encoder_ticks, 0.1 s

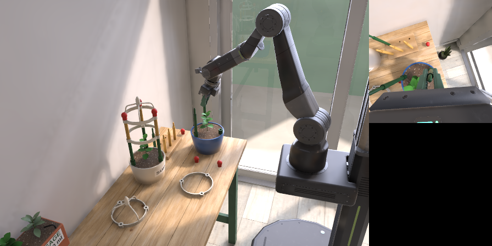R joints 14 32 91 0 36 0, 566 -197 221, 34 -9 -94, -25 -97 0, 13. Torso joints 460. Base. Camera 110 1185 988, 33 -79 -52, -94 -34 -7
2210,2414,3088,2044,2454,2051,13,460,0,0,2048

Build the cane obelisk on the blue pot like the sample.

2210,2426,3096,2044,2433,2051,0,460,0,0,2048
